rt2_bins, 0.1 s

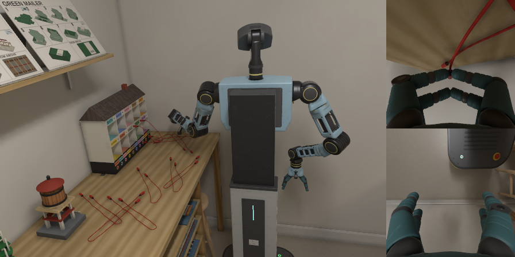R 265 -199 658, 0 0 -100, 0 100 0, 112, tips 19 -66 131, 19 66 131, -19 66 131, -19 -66 131. L 533 468 891, 62 -35 -70, 49 87 0, 2, tips 19 8 109, 19 -10 109, -19 -6 108, -19 6 108. Base. Camera -1376 -122 1681, 89 28 -36, 27 -96 -8

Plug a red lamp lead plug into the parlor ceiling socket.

0 128 128 128 128 128 128 0 128 128 128 128 128 128 128 128 128 128 128 128 128 130 136 128 128 135 255 128 126 127 128 130 126 128 130 126 128 126 126 128 128 128
